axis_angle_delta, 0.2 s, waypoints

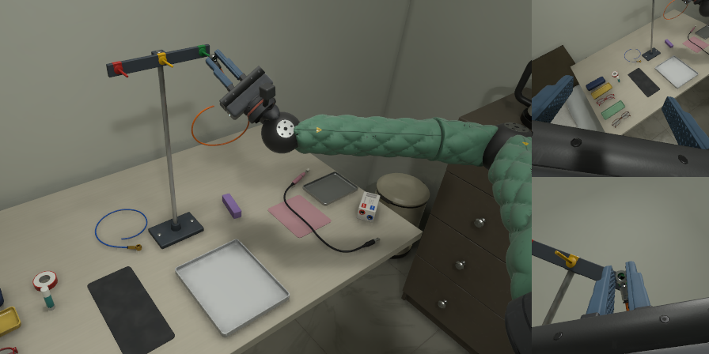R 674 -720 1262, 78 -26 57, -59 -61 53, 15. L 709 31 1411, 34 -78 -52, -92 -17 -36, 110. Camera 399 130 1616, 14 -79 -59, -98 -21 5

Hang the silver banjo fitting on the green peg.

right position: 0.7 -0.6 -0.1; rotation: 0.56 0.24 -0.79 0.1; gripper: 0.0
left position: 0.0 0.0 0.0; rotation: -0.81 -0.59 -0.03 0.1
